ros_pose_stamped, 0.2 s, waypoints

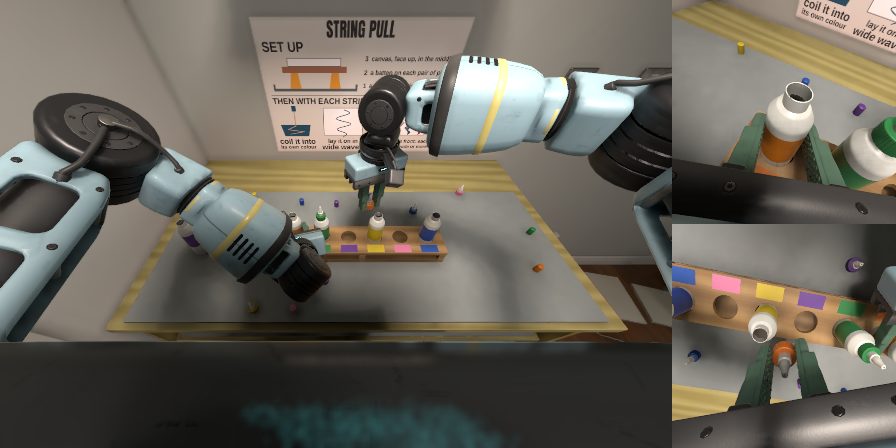R 488 -75 1049, -1 1 -100, -41 91 1, 23. L 487 106 953, 86 25 -45, 27 -96 -1, 37. Base. Head 0 50. Camera 128 0 1407, 64 0 -77, 0 -100 0
right_pose: {position: {x: 0.4875, y: -0.0750, z: 1.0487}, orientation: {x: 0.210, y: -0.978, z: -0.004, w: 0.004}}
right_gripper: {position: 0.0234}
left_pose: {position: {x: 0.4874, y: 0.1060, z: 0.9526}, orientation: {x: -0.845, y: -0.115, z: -0.517, w: 0.076}}
left_gripper: {position: 0.0372}
base: {forward: 0.0000, left: 0.0000, turn_left: 0.000}
head: {pan: 0.001, tilt: 0.879}

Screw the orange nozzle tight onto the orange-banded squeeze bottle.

right_pose: {position: {x: 0.4875, y: -0.0150, z: 1.0587}, orientation: {x: 0.273, y: -0.962, z: -0.003, w: 0.000}}
right_gripper: {position: 0.0186}
left_pose: {position: {x: 0.4867, y: 0.1068, z: 0.9533}, orientation: {x: -0.847, y: -0.116, z: -0.513, w: 0.080}}
left_gripper: {position: 0.0324}
base: {forward: 0.0006, left: -0.0004, turn_left: 0.000}
